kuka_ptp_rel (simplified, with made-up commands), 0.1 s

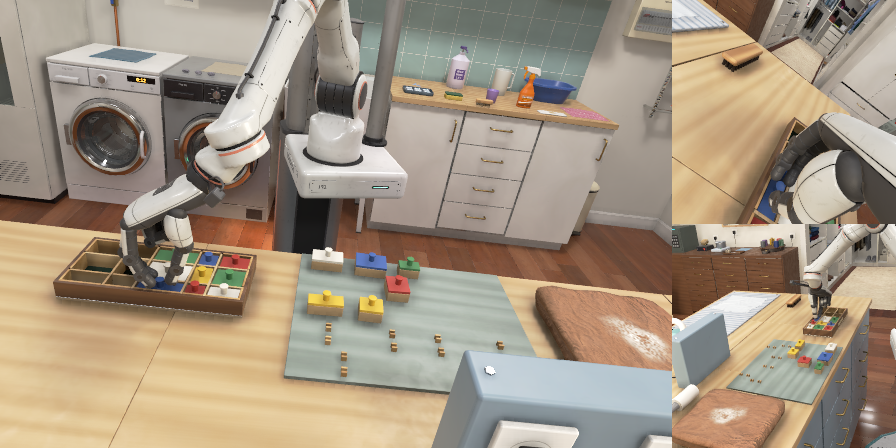R joints 32 33 100 -63 52 93, 530 -423 61, 4 3 -100, -22 -98 -3, 14, tips 20 50 176, 33 83 177, 9 87 177, -15 61 79, -31 59 72. Torso joints 589. Base. Camera 1259 -342 579, -84 26 -48, 23 96 12

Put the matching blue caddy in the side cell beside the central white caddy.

GRIP(16.0)
SET_middle({middle_x 0.0, middle_y -1.9, middle_z 0.0})
